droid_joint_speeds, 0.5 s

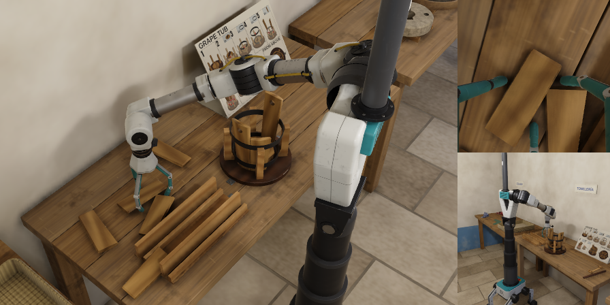R joints 62 15 -85 47 -109 70 58, 612 -55 12, 0 0 -100, -92 40 0, 99, tips 0 -56 200, 48 28 200, -48 28 200. Torso joints 522. Base. Camera -142 960 1459, 30 -64 -71, -91 -42 0

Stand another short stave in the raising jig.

[0.00, 0.00, 0.00, 0.00, 0.00, 0.00, 0.00, 0.61, 0.000, 0.025, 0.000, -0.027, -0.016, -0.001, 0.028, -0.017, 0.000, 0.000, 0.000, 0.000, 0.000]
